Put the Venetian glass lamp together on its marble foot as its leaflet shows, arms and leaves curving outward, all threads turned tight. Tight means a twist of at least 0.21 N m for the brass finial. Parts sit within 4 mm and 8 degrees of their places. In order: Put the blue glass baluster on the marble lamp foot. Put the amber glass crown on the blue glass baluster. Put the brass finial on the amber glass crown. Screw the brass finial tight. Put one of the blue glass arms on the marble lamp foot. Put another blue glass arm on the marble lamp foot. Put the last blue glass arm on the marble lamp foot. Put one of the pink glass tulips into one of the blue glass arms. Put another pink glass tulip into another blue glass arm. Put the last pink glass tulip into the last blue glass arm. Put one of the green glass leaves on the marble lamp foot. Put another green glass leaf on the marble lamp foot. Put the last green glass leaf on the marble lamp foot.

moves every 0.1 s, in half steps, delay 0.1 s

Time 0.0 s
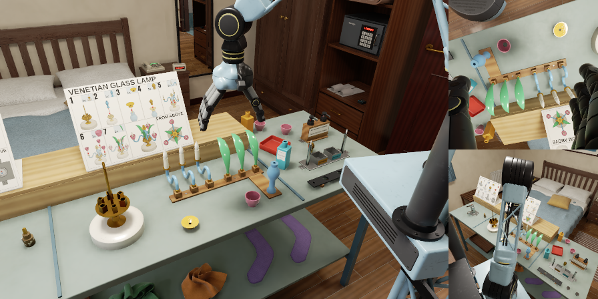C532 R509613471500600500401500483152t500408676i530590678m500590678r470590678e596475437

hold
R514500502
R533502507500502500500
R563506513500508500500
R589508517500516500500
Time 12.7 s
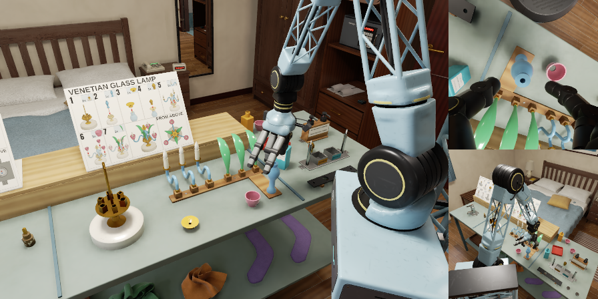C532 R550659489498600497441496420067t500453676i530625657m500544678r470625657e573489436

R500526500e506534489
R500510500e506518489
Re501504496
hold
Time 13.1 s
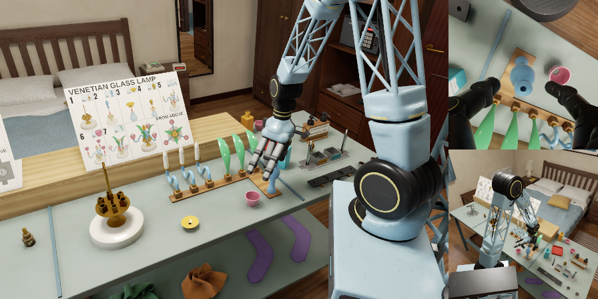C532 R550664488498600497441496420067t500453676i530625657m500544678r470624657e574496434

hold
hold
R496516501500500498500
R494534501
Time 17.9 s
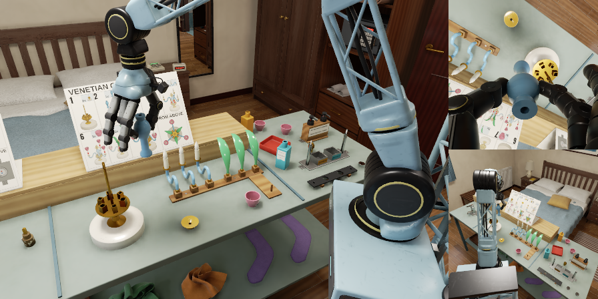C532 R445611451499600497445497417036t500469675i530595676m500528677r470594677e545501414

R402470464
R423482473
R442498478
R468514488
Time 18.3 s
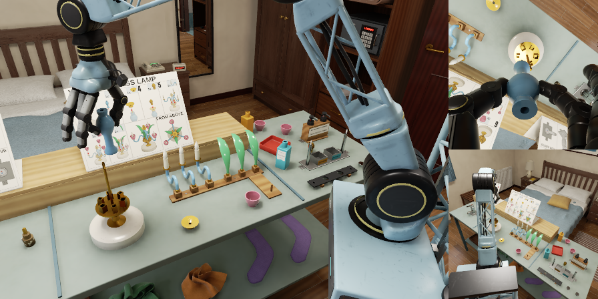C532 R421603443499600497445497416036t500469675i530595676m500528677r470594677e531509414

R487522496
R500518500
hold
hold
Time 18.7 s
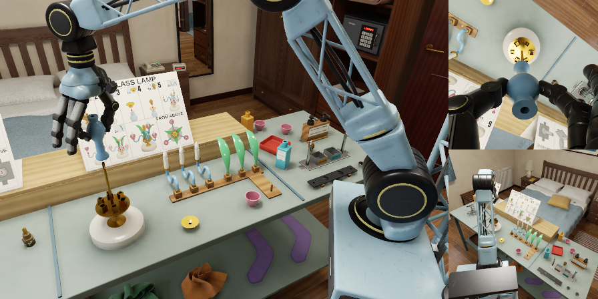C532 R417607441499600497445497416036t500469675i530595676m500528677r470594677e527511414

hold
R500504500498498500500
R500508500
R500510500
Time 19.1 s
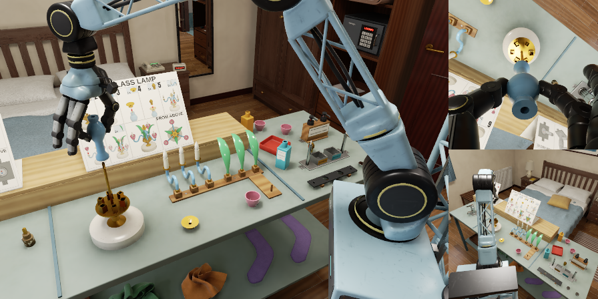C532 R417608441499600497446496416036t500469675i530595676m500528677r470594677e527511414

R500508498500500502500
R502508498
R502508500
R502510500
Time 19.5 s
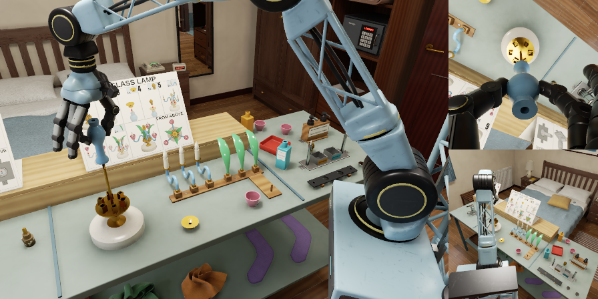C532 R417610440498600497446496416036t500469675i530595676m500528677r470594677e527511414

R500510500
R500506500
hold
hold
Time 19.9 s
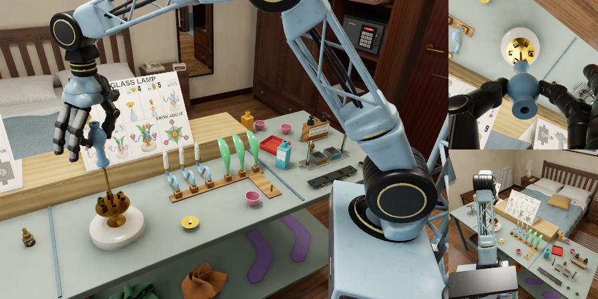C532 R417612440498600497446496416036t500469675i530595676m500528677r470594677e527512414

hold
R500518500
R500542500
R500562500
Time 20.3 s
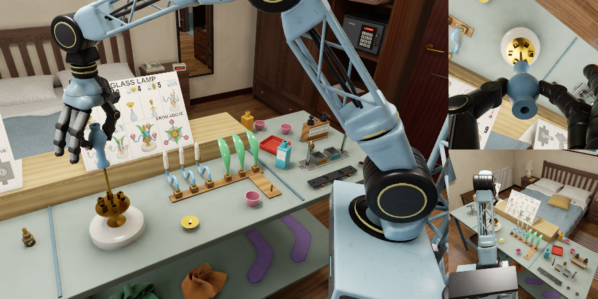C532 R417613440498600497446496416036t500469675i530595676m500528677r470594677e526512415

R500568500
R502570500
R502568500
R502568500
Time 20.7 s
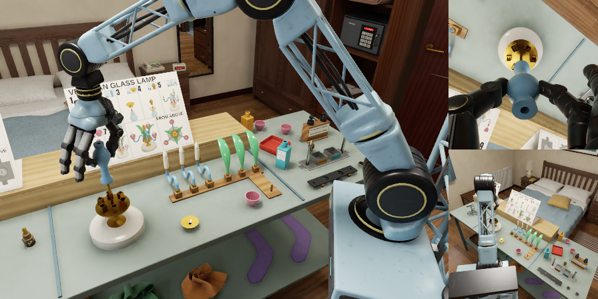C532 R417629440498600496446496416036t500469675i530595676m500528677r470594677e523515416

R502568500
R500568500
R500564498498500500500
R502552498
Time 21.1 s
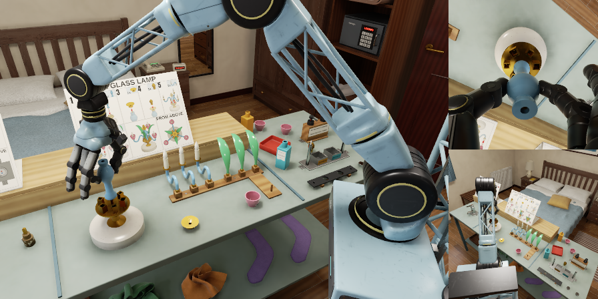C532 R417644440498600496446496416036t500469675i530595676m500528677r470594677e518519418

R502536500
R500516500
hold
hold
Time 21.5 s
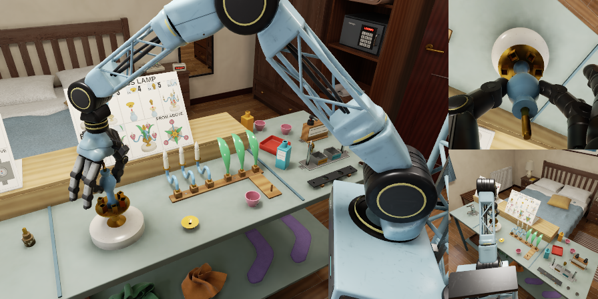C532 R417651440498600496446495416036t500469675i530595676m500528677r470594677e515522419

hold
R502500500t500510497m500484495
Rt500501500m500499500
Rt500499500m500501500
R500500500
Rt500499500
Rt500499500i500502499m500500499r500502499
Rt500495500i500504498m500504500r500504498
Rt500490500i500516492m500510500r500516491
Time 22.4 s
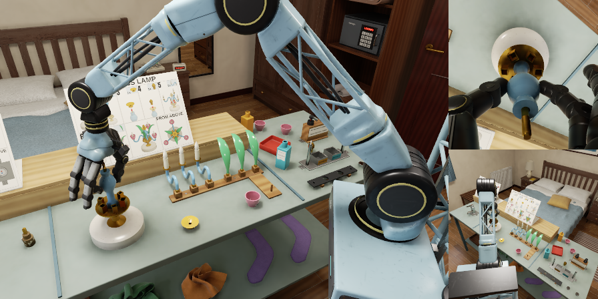C532 R417651440498600496446495416041t500467675i530595676m500531677r470595677e515522419

Rt500489500i500520489m500512500r500517491
Ri500516490m500508500r500516490
Ri500513490m500503501r500515489
R500496500i500510492m500501501r500511491
